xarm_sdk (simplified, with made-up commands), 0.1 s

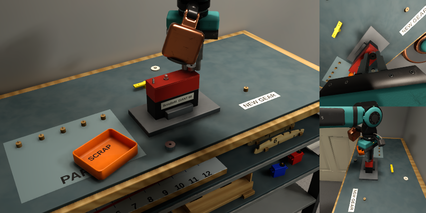R 637 360 133, 0 0 -100, -56 -83 0, 21. Camera 6 755 520, 74 -36 -56, -45 -89 -2
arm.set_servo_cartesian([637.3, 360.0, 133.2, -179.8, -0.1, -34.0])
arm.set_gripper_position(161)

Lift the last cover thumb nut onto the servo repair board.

arm.set_servo_cartesian([637.1, 360.0, 135.1, -179.9, -0.1, 4.5])
arm.set_gripper_position(121)
